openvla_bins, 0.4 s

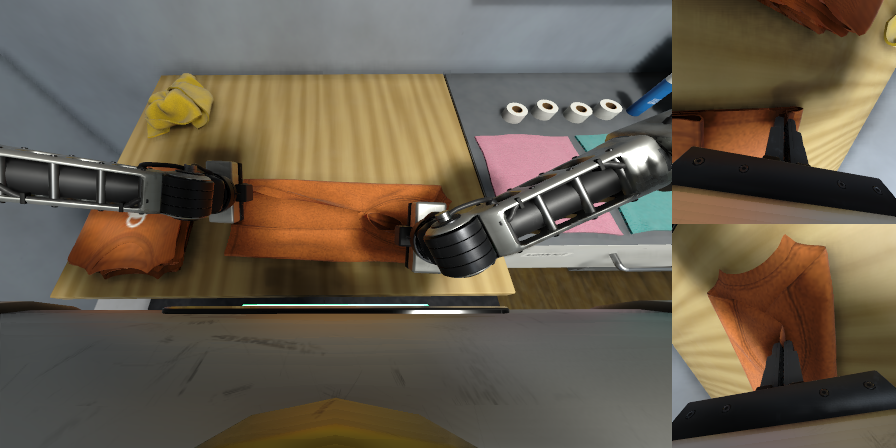R 147 17 485, 2 -4 100, -4 100 4, 3. L -205 -77 542, 3 -17 98, 3 -98 -17, 4. Base. Head 0 64. Camera 1329, 0 -44 -90

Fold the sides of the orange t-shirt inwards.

127 136 118 93 126 129 121 127 133 118 86 125 129 117 128 128 128 128 128
